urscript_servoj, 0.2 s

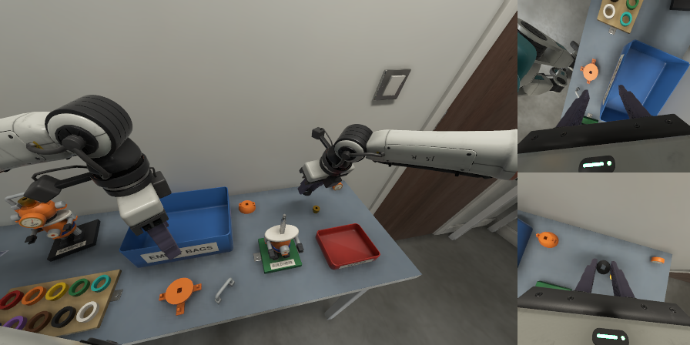R joints 102 22 -113 86 -92 52 36, 592 -46 111, 36 21 -91, 51 -86 1, 33. L joints 95 70 -80 138 -78 98 -150, 299 259 178, 0 0 -100, 61 79 0, 71. Torso joints 351. Base. Head 13 40. Camera 153 19 529, 75 17 -64, 23 -97 0
servoj([1.7864, 0.3818, -1.9724, 1.5048, -1.6017, 0.9134, 0.6283]) # right
rq_move(190) # right
servoj([1.6588, 1.2299, -1.4027, 2.4056, -1.3638, 1.7190, -2.6105]) # left
rq_move(113) # left
set_torso([0.351])
set_base([0.000, 0.000, 0.0000])
set_head([0.2296, 0.6994])

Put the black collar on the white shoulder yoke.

servoj([1.8555, 0.3984, -1.9414, 1.6528, -1.5935, 0.9624, 0.6868]) # right
rq_move(214) # right
servoj([1.6593, 1.2296, -1.4026, 2.4065, -1.3643, 1.7192, -2.6095]) # left
set_base([0.000, 0.000, 0.0002])
